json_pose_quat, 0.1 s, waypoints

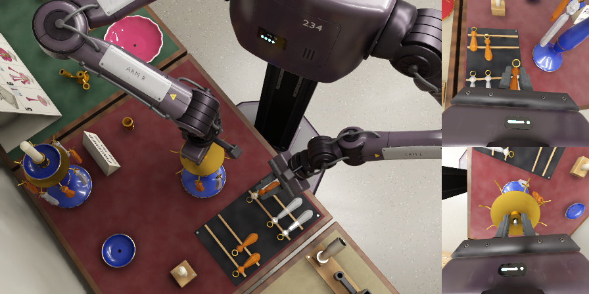R 322 -103 232, 1 -1 -100, 100 -4 1, 25. L 312 72 110, 52 -44 -73, -56 -82 9, 17. Base. Camera 656 92 1387, -30 -13 -95, -44 90 2
{"right": {"position": [0.322, -0.103, 0.232], "rotation": [0.004, 0.722, 0.692, 0.001], "gripper": 0.025}, "left": {"position": [0.312, 0.072, 0.110], "rotation": [0.147, 0.894, -0.259, 0.335], "gripper": 0.017}, "base": [0.000, 0.000, 0.000]}

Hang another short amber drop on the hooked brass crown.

{"right": {"rotation": [0.003, 0.721, 0.693, -0.001], "gripper": 0.000}, "left": {"position": [0.310, 0.068, 0.116], "rotation": [0.165, 0.879, -0.264, 0.361], "gripper": 0.000}}
